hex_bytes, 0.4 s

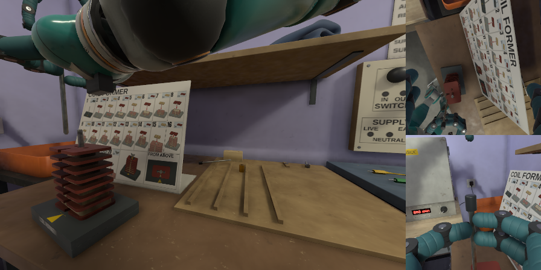R -222 -76 222, -87 2 50, 50 2 87, 0, tips 0 -10 129, 12 7 130, -12 7 130. L -319 -220 361, 4 99 14, 59 -14 79, 126, tips 0 75 145, 12 -74 147, -12 -74 147. Base. Head -3 6. Camera 180, 0 10 100, 100 0 0

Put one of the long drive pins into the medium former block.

77D84A92C800800800FFF800800800800800800800800800800800800800800800000800800800800800800800800800800800800800800
